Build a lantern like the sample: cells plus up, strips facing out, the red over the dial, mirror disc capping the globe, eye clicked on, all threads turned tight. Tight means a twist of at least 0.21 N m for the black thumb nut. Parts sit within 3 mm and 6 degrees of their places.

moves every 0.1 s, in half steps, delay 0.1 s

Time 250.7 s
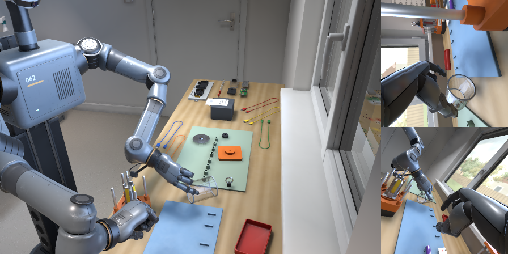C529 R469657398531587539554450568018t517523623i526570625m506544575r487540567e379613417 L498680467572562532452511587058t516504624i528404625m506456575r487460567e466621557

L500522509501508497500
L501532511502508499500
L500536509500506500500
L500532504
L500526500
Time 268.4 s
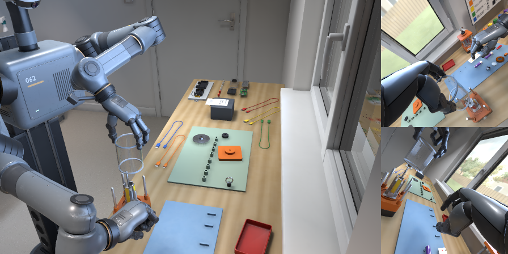C529 R469658398531587539554450568018t517523623i526570625m506544575r487540567e379613417 L452626448500600499405500530069t517494624i528409625m506409624r486457556e464570540

L495550498
L499546503
L499534503
L498518501
L498506501
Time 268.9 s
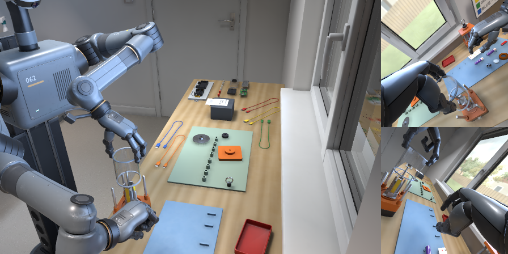C529 R469658398531587539554450568018t517523623i526570625m506544575r487540567e379613417 L450637446501600500403501524069t517494624i528409625m506409624r486457556e463574535

hold
hold
hold
L500512500
L498528501498500501500
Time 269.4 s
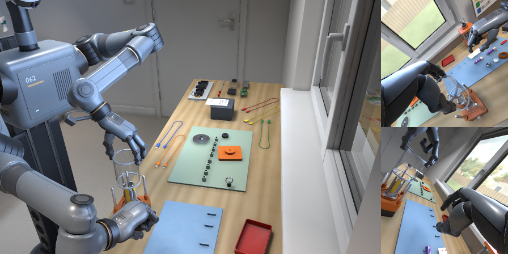C529 R469657398531587539554450568018t517523623i526570625m506544575r487540567e379613417 L450639446501600500403501524069t517494624i528409625m506409624r486457556e463575535

L499548503
L499562503498498501500e505528496
L497568504e504530494
L497566504496500502500e501528493
L496554502
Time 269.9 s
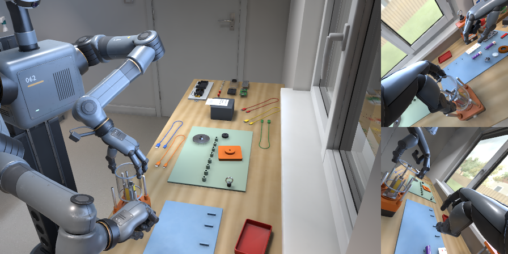C529 R469658398531587539554450568018t517523623i526570625m506544575r487540567e379613417 L449653447501600498403501523069t517494624i528409625m506409624r486457556e464581533

L496538502
L498518501
L501506502
L501500502
hold
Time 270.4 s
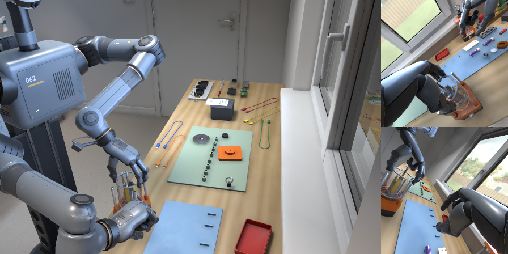C529 R469658398531587539554450568018t517523623i526570625m506544575r487540567e379613417 L449660447500600497403501523069t517494624i528409625m506409624r486457556e464585532

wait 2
L500498500499500498500
L498502501
L499506503t500484499i500507500m500507500
L501510502
L500510500
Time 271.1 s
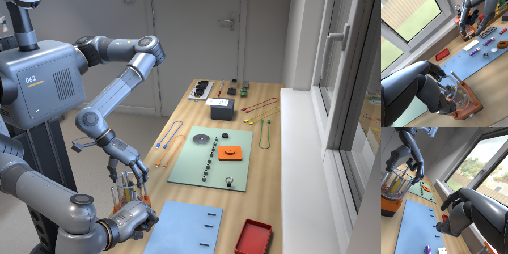C529 R469657398531587539554450568018t517523623i526570625m506544575r487540567e379613417 L449661447501600497403502523069t517494624i528409625m506409625r486457556e464585532

L500510500
L500510500
L498510501
L498512501
L500498500
